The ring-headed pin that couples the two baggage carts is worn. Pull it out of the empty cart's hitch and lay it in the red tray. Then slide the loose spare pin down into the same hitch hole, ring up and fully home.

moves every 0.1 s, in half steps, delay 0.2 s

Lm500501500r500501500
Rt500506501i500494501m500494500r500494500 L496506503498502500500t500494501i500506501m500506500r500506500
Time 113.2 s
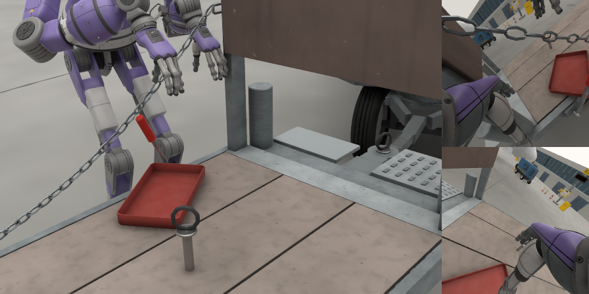C525 R460603575500600500559500419096t515488623i521606624m504606625r487607622e374578603 L482622657500600500441500581096t515512623i521394624m504394625r487393622e454601745

Rt500511501i500489501m500488500r500488500 L489514508496502499500t500489501i500511501m500512500r500512500
R500498498t500511501i500488501m500488500r500488500 L477530518493504495500t500489501i500512501m500512500r500512500
R498496498502500498500t500512500i500488500m500488500r500488500 L466544528487508494500t500488500i500512500m500512500r500512500
R498494498t500512500i500489500m500488500r500488500 L461554535483510495500t500488500i500512500m500512500r500512500
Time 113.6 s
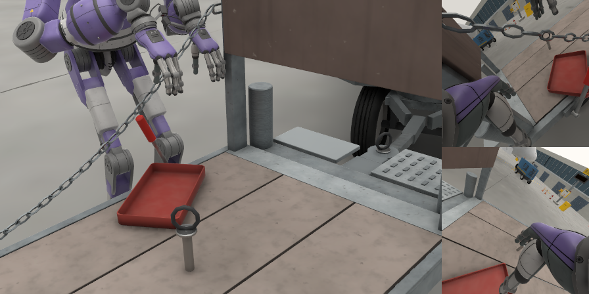C525 R460603575500600500559500419083t515498624i521595626m504596625r488596622e374578603 L479625658501600497442503582083t515502624i521405626m504404625r488404622e452599751

R498494498504498497500t500512500i500489500m500488500r500488500 L460558539481512497500t500488500i500511500m500512500r500512500
R499492496503498495500t500513500i500489500m500488500r500488500 L464556539480514499500t500487500i500511500m500512500r500512500
R497490492505498495500t500503500i500499500m500499500r500495500 L469556542478514502500t500489500i500512500m500512500r500512500
R497490494505498495500t500507500i500497500m500499500r500496500 L479550542476512504500t500490500i500507500m500507500r500505500
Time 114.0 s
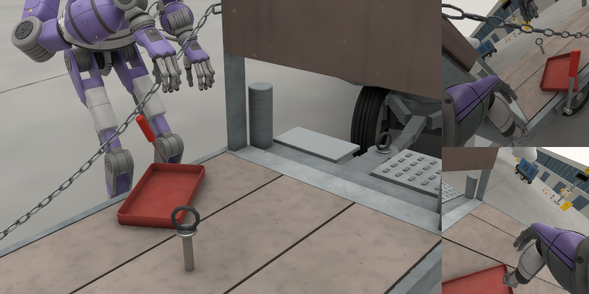C525 R460601574502600502559500420055t515512624i521581626m504582625r488582622e373578602 L471637666503599484450515585054t515488624i521419626m504419625r488418622e448587769

R497488492505498493500t500501500i500497500m500496500r500498500 L488550547475512506500t500498500i500506500m500505500r500505500
R497488492505500493500t500503500m500495500 L513536553477504506500t500498500m500503500r500503500
R495486493507498493500i500499500m500499500 L543514562482492503500t500501500i500502500m500501500
R495484493507498493500t500507499i500496499m500499499 L568494564488478500500t500495499i500503499m500502499
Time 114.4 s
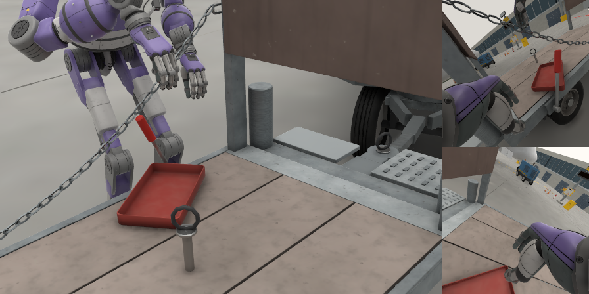C525 R459599573507600506560501420047t515516624i521577626m504578625r488578622e371577602 L469646675498595468455528585038t515481624i521428626m504427625r488426622e448577779

R494484491507498493500t500501500i500498500m500499500 L582478555493470497500t500498500i500501500m500501500r500501500
R494484491507498493500t500505500i500496500m500497500 L591470547497468496500t500497500i500502500
R494484489509498490500t500497500i500501500m500499500 L596464542499468494500t500494499i500503500m500502500
R494484491509498490500t500498500 L597464532497470494500t500499500i500499500m499500500
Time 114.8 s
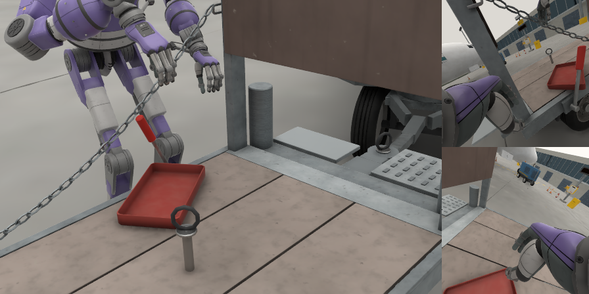C525 R458595571512599511562502421041t515519624i521575625m504576625r488577622e369576601 L486643687506592462441534573034t515478624i521430625m504429625r488428622e444570783

R494484491507498491500 L597464522495474493500t500501500m500499500
R496484490507498491500 L601462509492478491500m500499500
R496484490509498492500 L601462499492482489500
R494484491509498492500 L602462489490486490500
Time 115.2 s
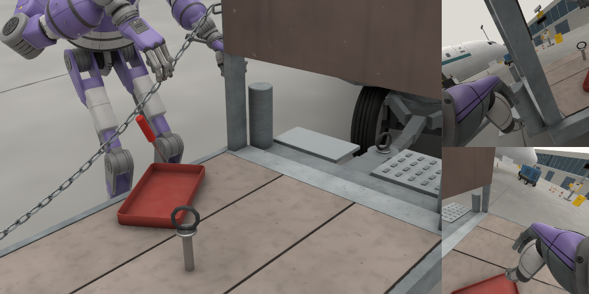C525 R458592569519597517563502422043t515518624i521576625m504576625r488577622e367575601 L507635693517590461430539560033t515477624i521429625m504428625r488428622e444571783

R494484491507496493500 L600462481488490490500
R494484491507496491500 L599462475490492488500
R494484491507498491500 L597462473492494487500
R494484491509498490500 L599462471491498485500
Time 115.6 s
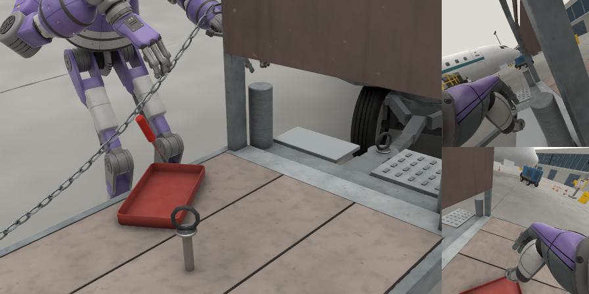C525 R457588568524594523565502424043t515518624i521576625m504576625r488577622e365573600 L529627689527586456429548551034t515478624i521429625m504428625r488428622e455577780

R496484490509498492500 L600464469493500485500
R496484489507498493500 L598464467495504485500
R494484491507498493500 L595464464499506484500
R494484491507498491500 L597464461501510482500
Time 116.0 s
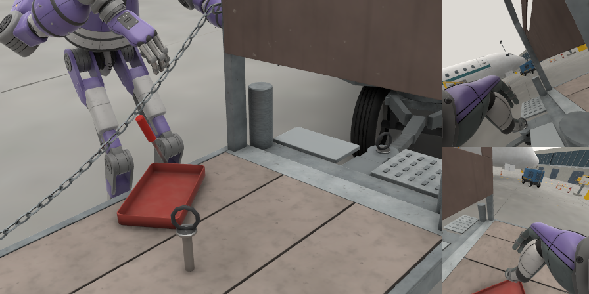C525 R456585566529591529566503425043t515518624i521576625m504576625r488577622e364573600 L550619683535580452434558548034t515478624i521429625m504428625r488428622e471580775

R494486491507498491500 L593468460503512479500
R495488493507498493500 L592468456505516479500
R497486492507498495500 L596468453507518479500
R497488492507498495500 L596468453508518478500
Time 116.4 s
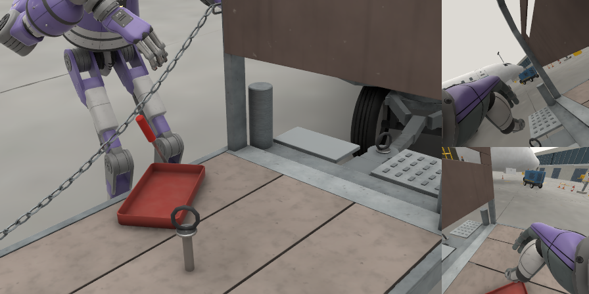C525 R455582564534588534568502426043t515518624i521576625m504576625r488577622e364572600 L570612674542576450448565555034t515478624i521429625m504428625r488428622e492577768

R497490494505498495500 L595468451508520478500
R497492494503498495500 L593466452508520478500
R497494494503500495500 L590468456508518478500
R497494496503500495500 L588470459508518478500e563468418
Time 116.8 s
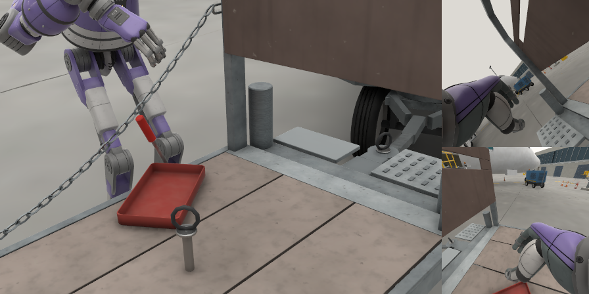C525 R454579563536585538569503427043t515518624i521576625m504576625r488577622e364571599 L591605664546572448467569565034t515478624i521429625m504428625r488428622e512567756

R498496498 L579472462509516482500e550478414
R500496498502498500500 L563478467508512486500e537484421
L543484477504508489500
L522492486501506494500
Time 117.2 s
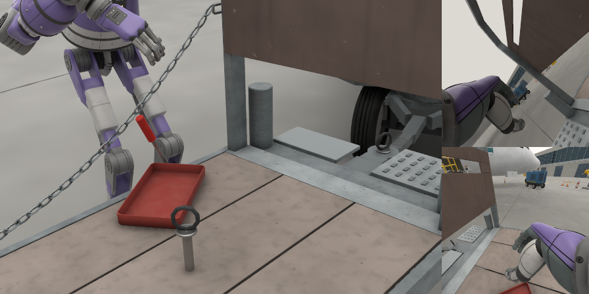C525 R454578563538584539569503428043t515518624i521576625m504576625r488577622e364571599 L608599656550568447485567572034t515478624i521429625m504428625r488428622e524561739

R500498500500500498500 L509496494
hold
hold
hold
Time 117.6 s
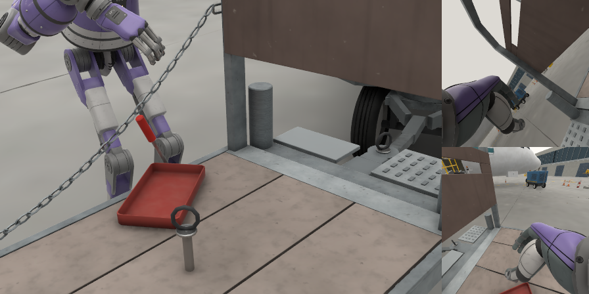C525 R454578562538583540569502428043t515518624i521576625m504576625r488577622e364571599 L611597655550567446488567573034t515478624i521429625m504428625r488428622e525561734

R500504500 L500502500
R500512500e498506498 L500510502e500508502
R500520500e498516498 L500520502e501516504
R500528500502500502500e500528498 L500530500502500500500e503526504
R500534500e500536498 L500534500e503534504
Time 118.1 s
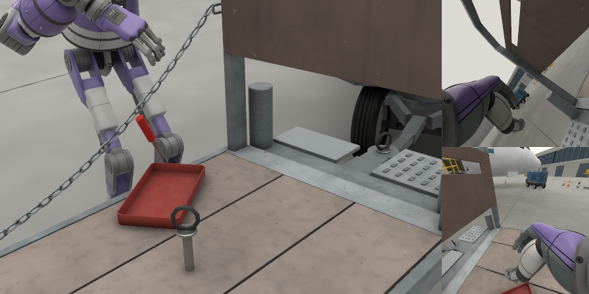C525 R454580562538583540569503428043t515518624i521576625m504576625r488577622e363573599 L611599655550567446488567573034t515478624i521429625m504428625r488428622e526563734

R500542500e498544498 L500542500e500542502
R500548500e496548501 L500550500e500546500
R500552500e496550503 L500554498e501548496
R500550500e498548502 L500550500e502546498
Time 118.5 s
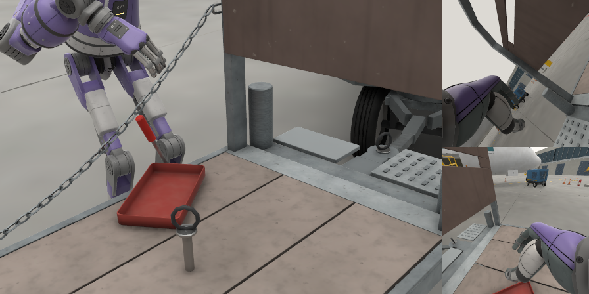C525 R454588563538583541569504428043t515518624i521576625m504576625r488577622e363582599 L611608655550568446488567574034t515478624i521429625m504428625r488428622e526571735

R500544500e498542500 L502540500e500540500
R500540500e498542498 L500538500e503538504
R500542500e498542498 L500542498e502542502
R500542500e498542498 L500542500e500542502
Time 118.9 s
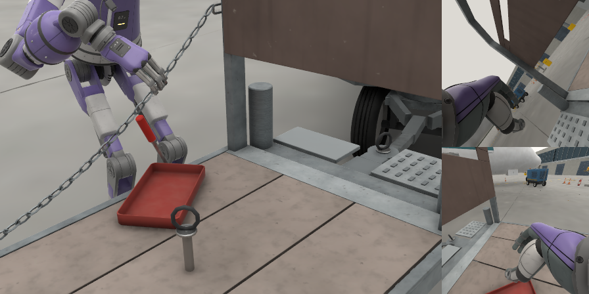C525 R454598563538583540569504428043t515518624i521576625m504576625r488577622e363591599 L611618655550568446488567573034t515478624i521429625m504428625r488428622e526580734

R500538500e498540498 L500540500e500540502
R500540500e498542498 L500542500e502540502
R500542500e500542498 L500542500e502540502
R500542500e500542498 L500542500e503540504
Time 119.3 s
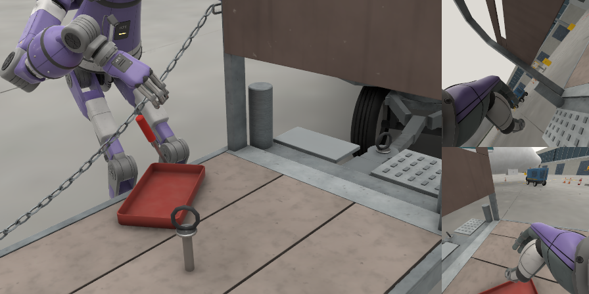C525 R454607563538583541569504428043t515518624i521576625m504576625r488577622e363600598 L611627655550568446488567573034t515478624i521429625m504428625r488428622e526589735

R500542500e498542498 L502542500e502540502
R500542500e497542496 L500542500e502542502
R502542500e499544496 L500540500e503542504
R502540498e499542496 L500542500e503540504
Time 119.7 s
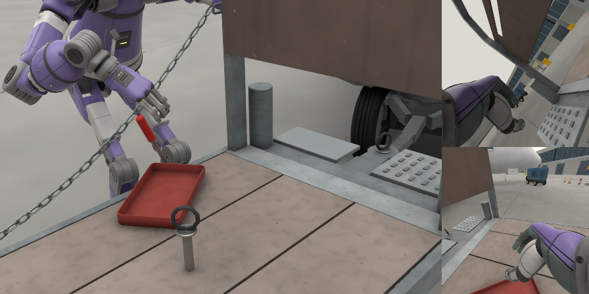C525 R454616563538583540569504428043t515518624i521576625m504576625r488577622e362609598 L611636655550568446488567573034t515478624i521429625m504428625r488428622e527598735

R500542500e497544496 L500542500e503540504
R500542500e497544496 L500542500e503542504
R500540500e497544494 L500538500e503540506
R500542500e497544494 L500542500e503542504
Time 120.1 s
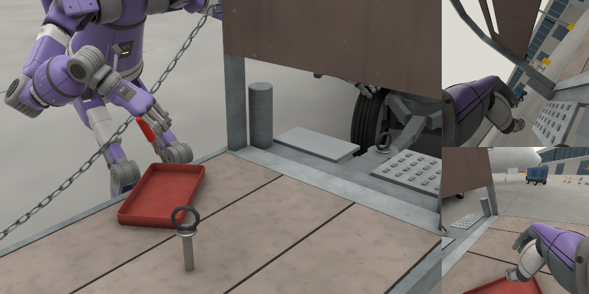C525 R454625562538583540569504428043t515518624i521576625m504576625r488577622e362618597 L611645655550568446488567573034t515478624i521429625m504428625r488428622e527606736

R500542500e497544494 L500542500e503542504
R500540500e497544494 L502540500e505540505
R500540498e497546492 L502540500e505540505
R500540500e497546492 L500540500e503542506
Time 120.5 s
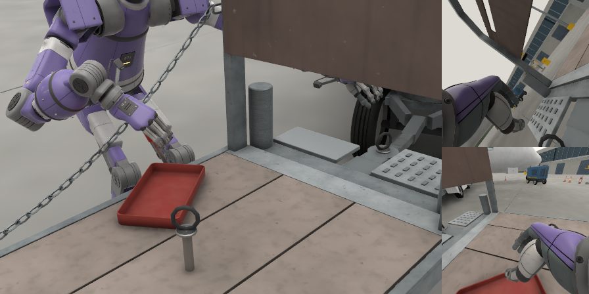C525 R454634562538583540569504428043t515518624i521576625m504576625r488577622e361628595 L611653655550568446488567573034t515478624i521429625m504428625r488428622e528615737

R500538500e497544492 L500540500e503542508
R500538500e497546492 L500538500e503540508
R500536500e496544490 L500536500e503538508
R500528500e496540489 L500528500e506532509
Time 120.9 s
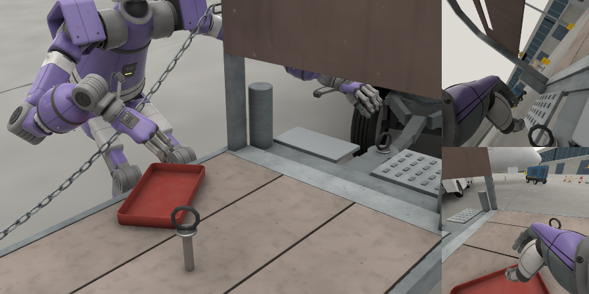C525 R454642562538583540569504428043t515518624i521576625m504576625r488577622e361637594 L611662655550568446488567573034t515478624i521429625m504428625r488428622e529624738

R500518500498500498500e496528490 L500518500e503522508
R500510500e495514495 L500508500498500500500e503512504
hold
R500502502
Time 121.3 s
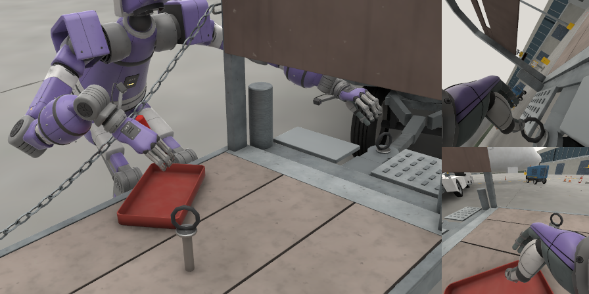C525 R454647562538584540569502428043t515518624i521576625m504576625r488577622e360643592 L611667655550568446488567573034t515478624i521429625m504428625r488428622e530629740

hold
R500502500
hold
L502504498
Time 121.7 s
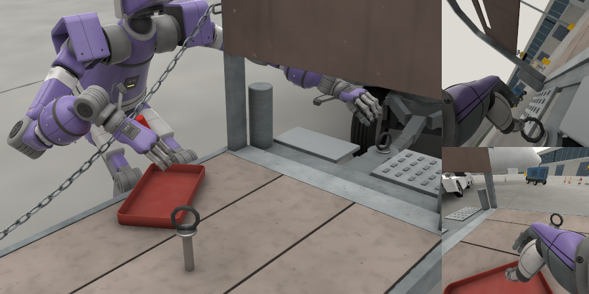C525 R454647562538584540569502428043t515518624i521576625m504576625r488577622e360643592 L611667655550567446488567573034t515478624i521429625m504428625r488428622e530629740

L509512494
L518522487
L527534479500498500500
L532540474
L532542472
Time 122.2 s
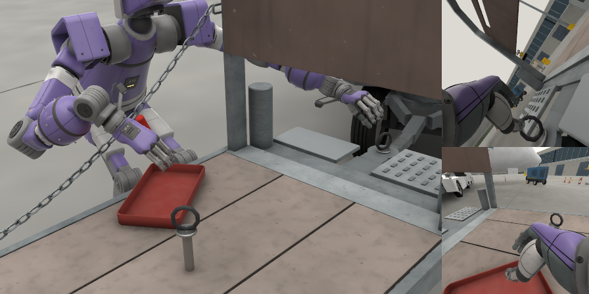C525 R454647562538584540569502428043t515518624i521576625m504576625r488577622e360643592 L614670653550567446488567573034t515478624i521429625m504428625r488428622e531632733

L528536473t500496500i500505500m500504500r500505500
L519528479m500505500
L512518486t500496500
L507508495t500496500m500501500
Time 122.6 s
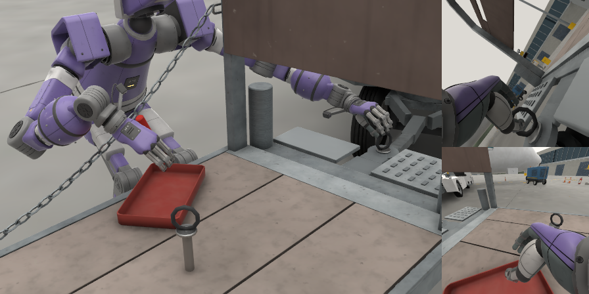C525 R454648562538584540569502428043t515518624i521576625m504576625r488577622e360643592 L620678647550567446488568573030t515476624i521431625m504430625r488431622e533636718

Lt500501500m500501500
Lt500499500i500502500
L500500500t500495499i500505499m500502500r500506500
Lt500497500i500504500m500503500r500504500
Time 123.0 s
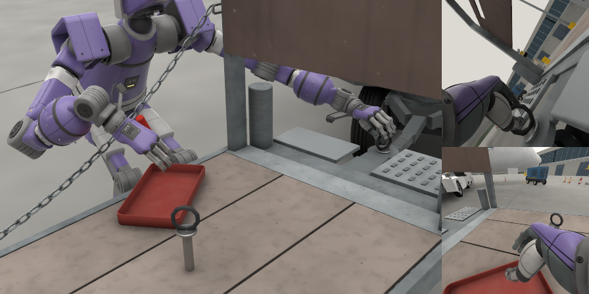C525 R454648562538584540569502428043t515518624i521576625m504576625r488577622e360643592 L621680646550567446488567573025t515473624i521434625m504433625r488433622e533636715

Lt500497500i500505500m500505500r500505500
Lt500498500m500505500r500505500
Lt500497500i500505500m500505500r500505500
Li500505500m500505500r500505500
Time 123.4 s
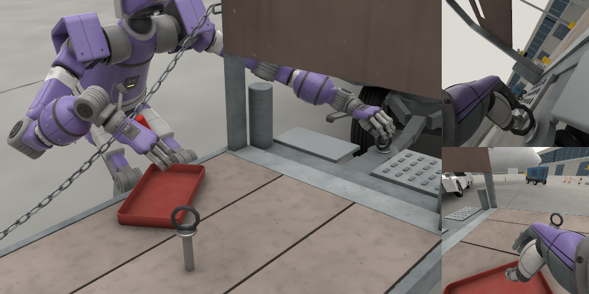C525 R454648562538584540569502428043t515518624i521576625m504576625r488577622e360643592 L621680646551567446488567573017t515470624i521439625m504437625r488438622e533636715

Lt499497500i500505500m500505500r500505500
Lt499497500i500505500m500505500r500505500
Lt500497500i500505500m500505500r500505500
Lt500497501i500505500m500505500
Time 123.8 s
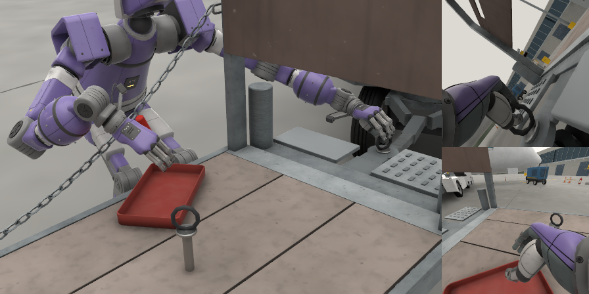C525 R454648562538583540569502428043t515518624i521576625m504576625r488577622e360643592 L621680646551567446488567573007t515466624i521445625m504443625r488445622e533636715

Lt500497501i500501500m500504500
Lt500496500i500500499
Lt500494500i500501499
Lt500497499i500505499r500504500
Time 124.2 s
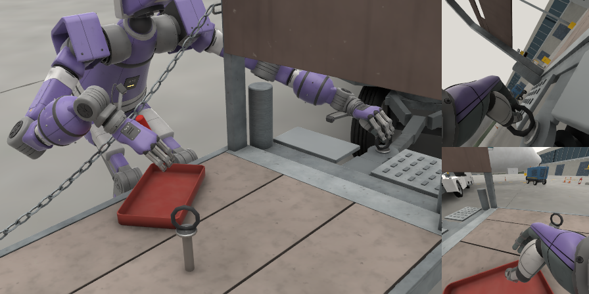C525 R454648562538583540569502428043t515518624i521576625m504576625r488577622e360643592 L621679646551567446488567573000t515463625i521447626m504449625r488449622e533636715

Lt501494498i500507498m500502499
Lt501490496i499509497m500503499
Lt501489496r500503499
Re491490497 Li499509497m500502499
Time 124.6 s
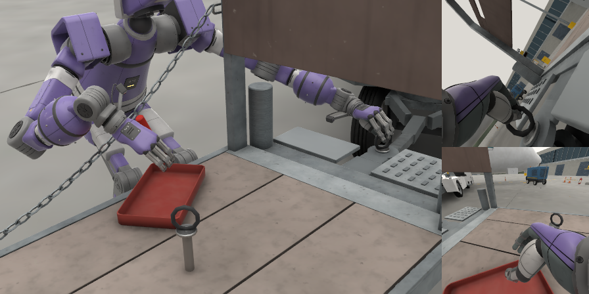C525 R454648562538583540569502428043t515518624i521576625m504576625r488577622e360643592 L621680646551567446488567573000t515460624i522450626m504450625r487451622e533636715

Re474464488 Lr501503498
Re460440480
Re458432479 Lt502491497r501503499
Re466434481 Lt502490497m500502499r500501499
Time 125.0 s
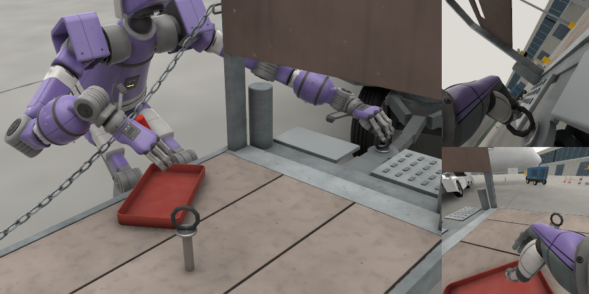C525 R454648562538584540569502428043t515518624i521576625m504576625r488577622e355636589 L621680646551567446488567573000t514459624i522451625m504451625r487452622e533636715

Re473436484
Re478440488 Li498509496r500502499
R500500500e484444489 Lr500502499
Re488450492 Lt502490496
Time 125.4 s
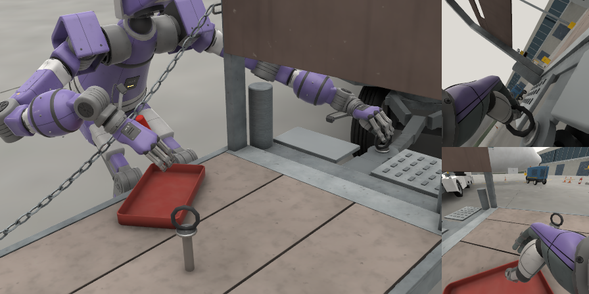C525 R454648562538584540569503428043t515518624i521576625m504576625r488577622e349623586 L621680646551567446488567573000t515458624i522450625m504452624r487452622e533637715

Re491454493 Lt502493498i499507498
Re493456493 Lr501501500
Re497460492 Li499508497
Re497464494 Lm501501500
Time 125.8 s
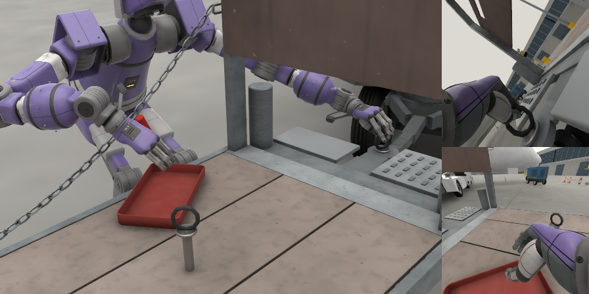C525 R454648562538583540569502428043t515518624i521576625m504576625r488577622e347613584 L621680646551567446488567573000t515458624i522450625m504452624r487452621e533636715

Re497466496
Re499466496
Re501468496
Re503468495 Lm500502499
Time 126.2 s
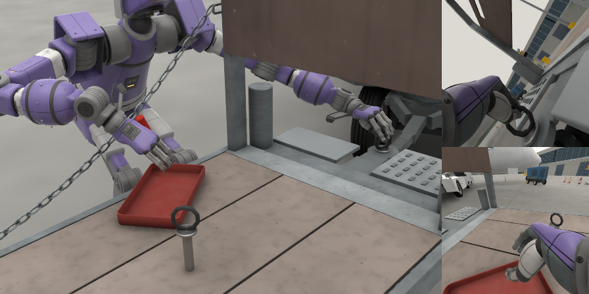C525 R454648562538583540569502428043t515518624i521576625m504576625r488577622e347605583 L621680646551567446488567573000t515459624i522450625m504451625r488452622e533636715

Re500472498
Re502470498
Re504472497
hold
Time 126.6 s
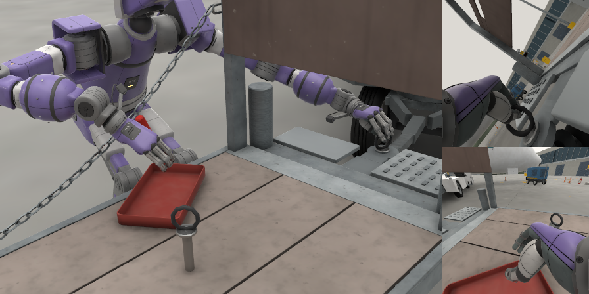C525 R454648562538583540569502428043t515518624i521576625m504576625r488577622e347599583 L621680646551567446488567573000t515459624i522450625m504451625r488452622e533636715

hold
hold
L498488500t502492497
L500472500
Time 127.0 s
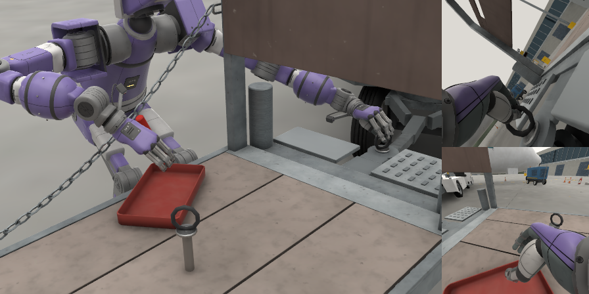C525 R454648562538583540569502428043t515518624i521576625m504576625r488577622e347597582 L621680646551567446488567573000t515459624i522450625m504451625r488452622e533636715

L500444500
L500424500t502489496r500502499
L498412500t502488496i498508497m500502499
L498408500t502487496
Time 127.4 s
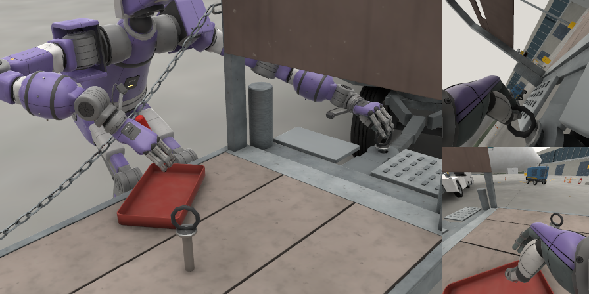C525 R454648562538583540569502428043t515518624i521576625m504576625r488577622e347597582 L621672646551568446488567573000t515460624i522451625m504452625r488452622e534632723

L498406500
L493412497500502500500
L477418482500510502500
L456430465501518504500
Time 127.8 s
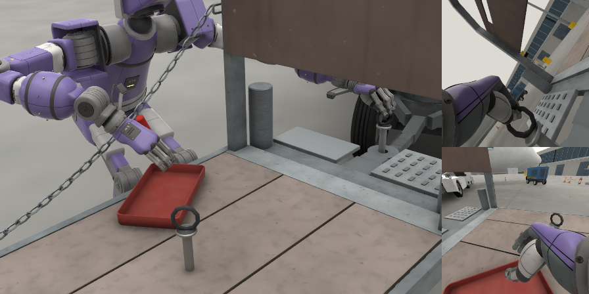C525 R454648562538583540569502428043t515518624i521576625m504576625r488577622e347597582 L621654646551567446488567573000t515460624i520451625m504452625r488453621e536621731

L436450448499524506500
L423468438499528508500
L418478433499532508500
L418478433497532509500
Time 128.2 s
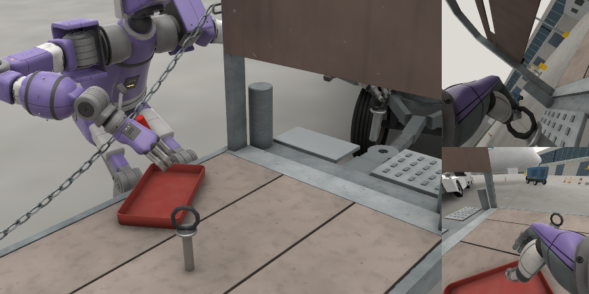C525 R454648562538583540569502428043t515518624i521576625m504576625r488577622e347597582 L611641637541569440495567574000t515460624i520451625m504452625r488453621e538614732

L418480433498532511500
L418480433500530510500
L418480435499530508500
L416484437499530508500
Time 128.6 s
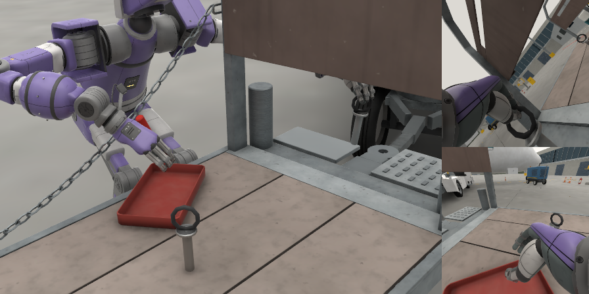C525 R454648562538584540569502428043t515518624i521576625m504576625r488577622e347597582 L593637622521570432508568573000t515460624i520451625m504452625r488453621e539614727

R506502501504498497500 L413494444499532508500
R514506500505496495500 L413504452497532509500i500508497
R529510501511490492500 L410512460497532509500
R543514501514486489500 L413516468499528508500
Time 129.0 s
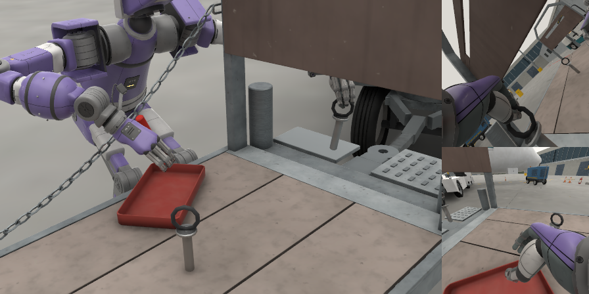C525 R455648563539582541570503429043t515518624i521576625m504576625r488577622e349598582 L574635609502571429520569569000t515460624i520451625m504452625r488453621e541616720

R560516504518484485500 L412514470499528508500
R572518506521482482500e564536473 L414510470499528508500t502487495
R585514512521480482500e580542472 L416500470499528508500
R594510518521480482500e589548477 L418492469499526508500
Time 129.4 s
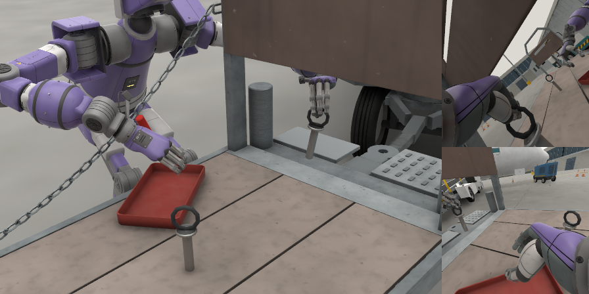C525 R465651564541574554577504437043t515518624i521576625m504576625r488577622e359603577 L555638602483569430530571563000t515460624i522451625m504452625r487453621e540620714

R597502524519482483500e592544482 L420486469499524508500
R598496526516486485500 L422484469499524506500
R598490530512488488500 L420484469499526506500
R595486535510492490500 L422482469499524506500
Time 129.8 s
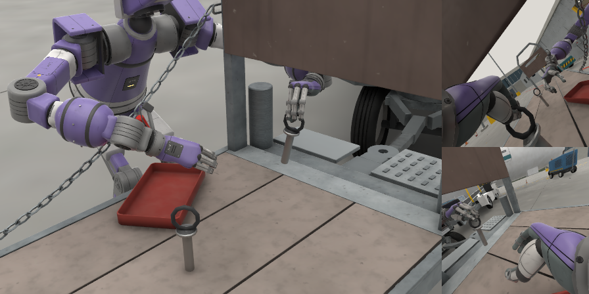C525 R485651569540559570586503449043t515518624i521576625m504576625r488577622e379612573 L536637595466567434537574557000t515459624i522451625m504452625r487453621e540622707

R583482533509494492500 L424484470501522508500t503488496
R572482528505496495500 L430484471501522506500
R550488520504498497500e545496502 L448488480499516504500
R531492513 L467490487499510504500
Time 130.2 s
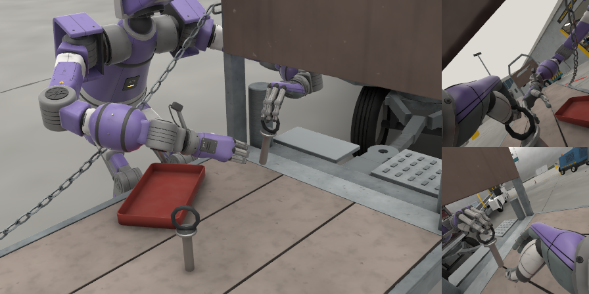C525 R504648576538551577589501455043t515518624i521576625m504576625r488577622e396616574 L520634589452565442543576550000t515459624i522451625m504452625r487453621e539623697

R513496506 L483494495
R506498501 L493498497500502500500
hold
hold
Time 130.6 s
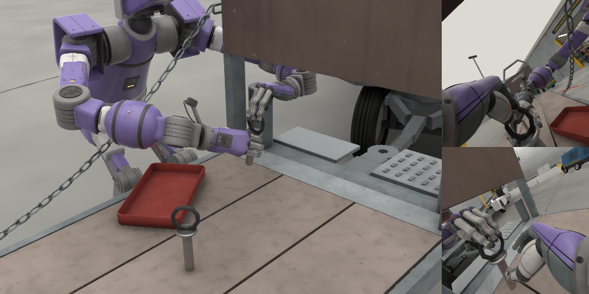C525 R510647578538550578590501456043t515518624i521576625m504576625r488577622e399615574 L513632586447564445544577546000t515459624i522451625m504452625r487453621e539624693

hold
R501504508502500502500
R507510517505500505500
R514518532507498507500
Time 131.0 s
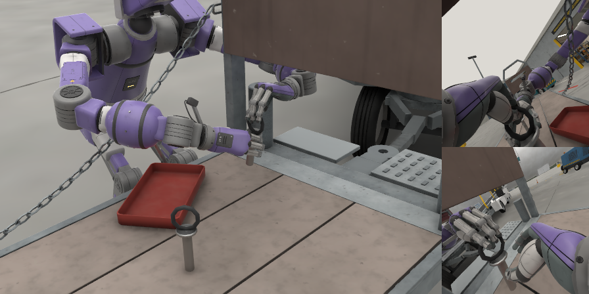C525 R510647578538550578590501456043t515518624i521576625m504576625r488577622e400615574 L513632586447564445544577546000t515459624i522451625m504452625r487453621e539624693

R517524542508498509500
R520528547505500507500
R520526545503500504500t500503500i500498500m500498500r500497500
R514522534t500505500i500496500m500496500r500495500
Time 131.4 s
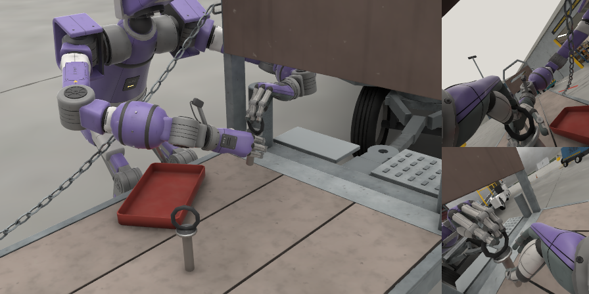C525 R513651585535548581590508457043t515518624i521576625m504576625r488577622e403616575 L513632586447564445544577546000t515459624i522451625m504452625r487453621e539624693

R510514525i500496500m500496500r500495500
R504506511t500504500i500496500m500496500r500495500
Rt500503500i500498500m500499500
Rt501516496i500492498m500496499
